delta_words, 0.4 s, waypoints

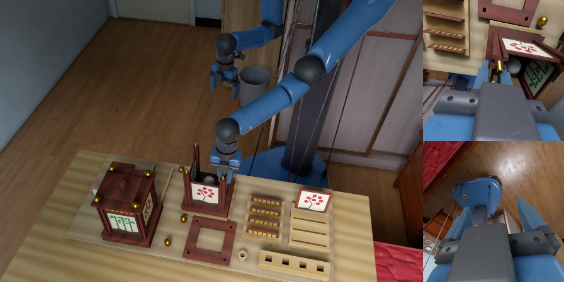R 50 957 1193, 0 100 0, -79 0 62, 94. L 45 1006 785, 0 100 -2, -98 0 22, 22. Base. Camera 1940, 0 72 69, 100 0 0

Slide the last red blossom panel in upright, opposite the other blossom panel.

R right 0 L up 14 near 1 tipaway 0 B500500500
